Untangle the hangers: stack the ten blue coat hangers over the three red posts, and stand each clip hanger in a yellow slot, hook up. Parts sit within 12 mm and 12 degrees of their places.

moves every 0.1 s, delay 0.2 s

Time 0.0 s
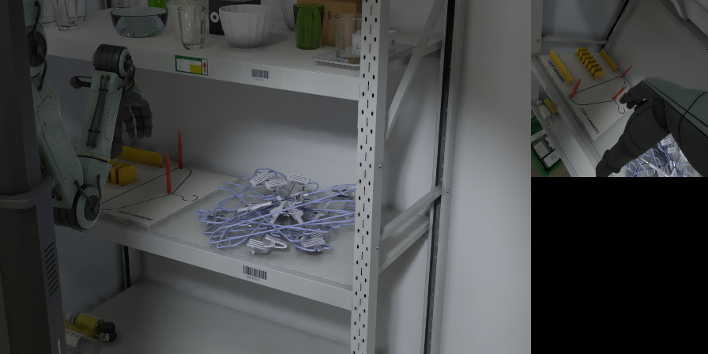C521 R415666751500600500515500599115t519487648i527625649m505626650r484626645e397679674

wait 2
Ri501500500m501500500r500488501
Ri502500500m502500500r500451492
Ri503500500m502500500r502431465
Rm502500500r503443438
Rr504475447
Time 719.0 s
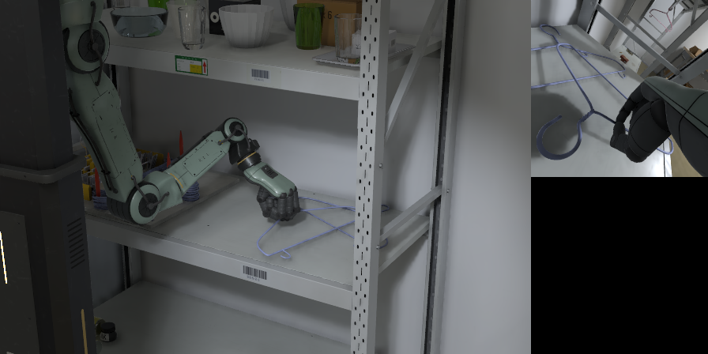C521 R513724749502600500586498450000t523546630i525563631m508552583r486550574e427685697

R507509506
R510504511t501512494i501490494m500500498
R512502514
R513501514t501513492i501489493m500501498r500501498
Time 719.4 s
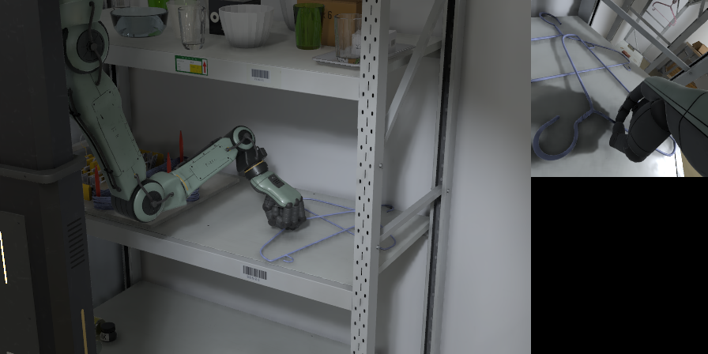C521 R516728752501600501586499449000t524546630i526562631m508553581r486550572e430683699

R513500514
R511500512t501514491i501488492
R508500509i498487491m500500499r500500499
R505500505
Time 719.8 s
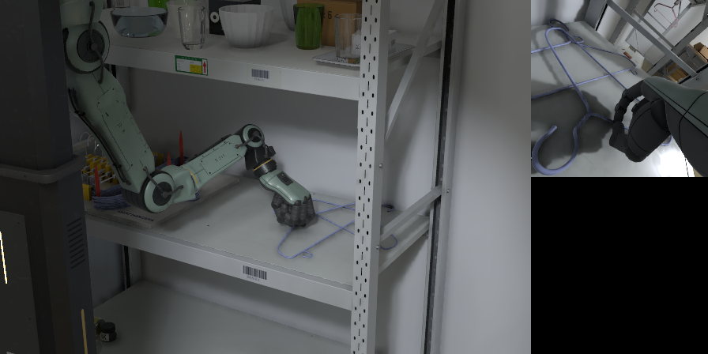C521 R521729758501600500586499449000t523546630i529562631m508554579r486551570e435680705

Rt504516491i502486491m500500498r500501499
hold
hold
R498500500500497500500
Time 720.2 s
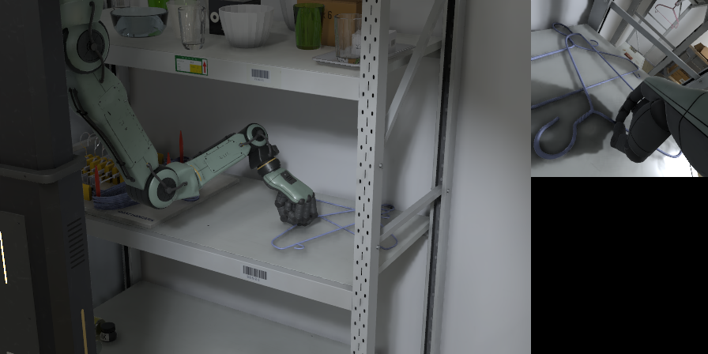C521 R523729759502600501586499449000t522546629i525563632m508554577r486551569e436679706

R496500499500494500500
R492500498500488500500i503485490m500500499r500500499
R488500497500482500500
R486500497500479500500
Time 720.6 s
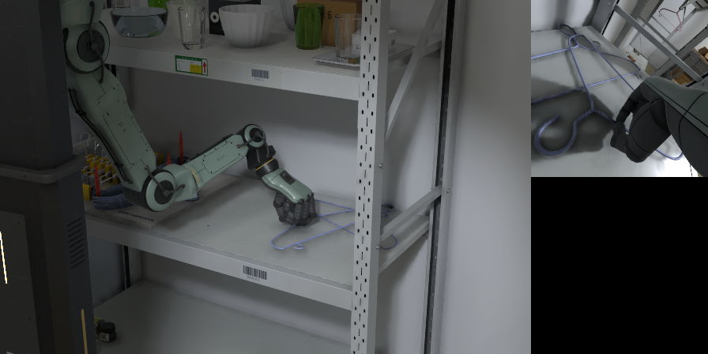C521 R521729759502600501591499458000t522546629i525563632m508554576r486552568e433681703

R487500497500479500500
R487500497500479500500
R486500497500478500500
R486500497500479500500
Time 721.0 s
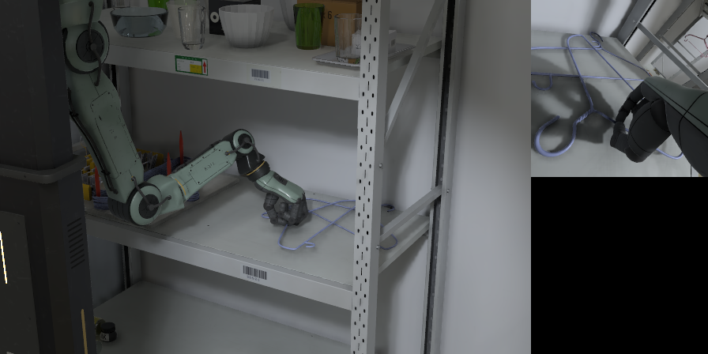C521 R515729757501600501599499490000t523546629i526563632m508554576r486552568e425686693

R487501497500480500500
R487501498500479500500
R487501498500478501500
R488501499500479501500
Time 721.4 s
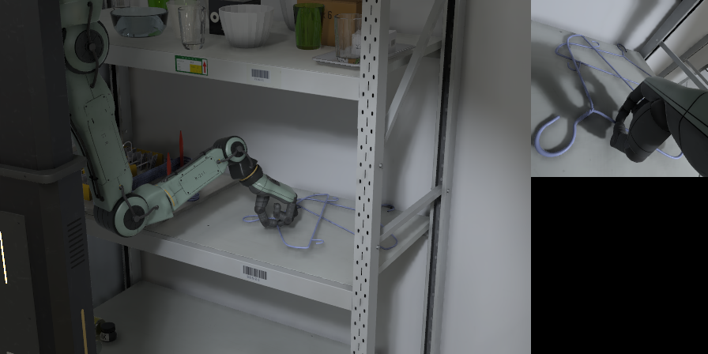C521 R509729756501600501597498523000t523546629i526563632m508554576r486552568e419689685

R488501500500480500500
R488502500500479500500
R488502500500478500500
R488502501500479500500
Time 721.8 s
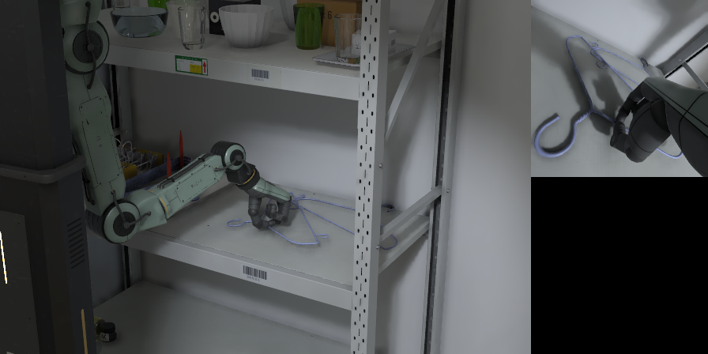C521 R503729756501600501585499553000t523546629i526563632m508554576r486552568e416690681

R488502501500479501500
R488502500500479501500
R489502500500480500500
R492501500500486500500
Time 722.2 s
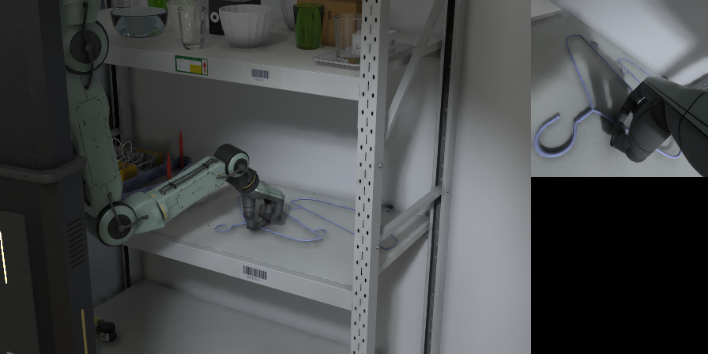C521 R498730757500600501563499578000t523546629i526563632m508554576r486552568e415690679

R496500500500492500500
hold
hold
R503499503501500501500
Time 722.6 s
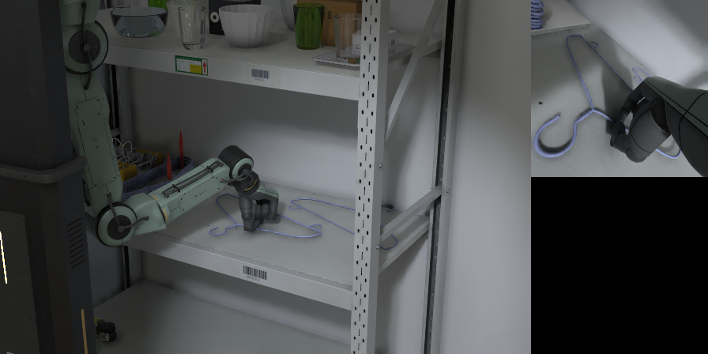C521 R496730757500600502551499586000t523546629i526563632m508554576r486552568e415690679

R507496507
R511493511502500502500
R513491514503500503500
R514491514503500503500
